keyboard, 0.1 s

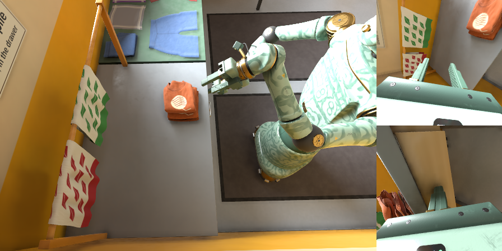R 110 1160 758, -78 62 -2, 62 78 1, 0. L 70 624 433, -76 65 -2, 65 76 2, 50. Base. Camera 1896, -1 91 41, 100 1 0

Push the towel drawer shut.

R> a3
